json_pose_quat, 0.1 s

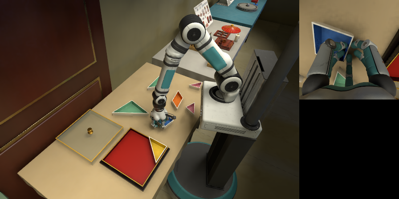R 393 67 812, -4 -7 -100, 94 33 -6, 28, tips 0 -22 146, 21 -7 147, 13 18 147, -12 18 146, -21 -7 147. Base. Camera 304 888 1805, 14 -71 -69, -98 -21 2
{"arm": {"position": [0.393, 0.067, 0.812], "rotation": [0.005, 0.576, 0.817, -0.038], "gripper": 0.028, "thumb": [0.000, -0.022, 0.146], "index": [0.021, -0.007, 0.147], "middle": [0.013, 0.018, 0.147], "ring": [-0.012, 0.018, 0.146], "little": [-0.021, -0.007, 0.147]}, "base": [0.000, 0.000, 0.000]}

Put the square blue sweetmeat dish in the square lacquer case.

{"arm": {"gripper": 0.018, "thumb": [0.000, -0.017, 0.146], "index": [0.016, -0.005, 0.147], "middle": [0.011, 0.014, 0.147], "ring": [-0.010, 0.014, 0.146], "little": [-0.015, -0.005, 0.147]}}
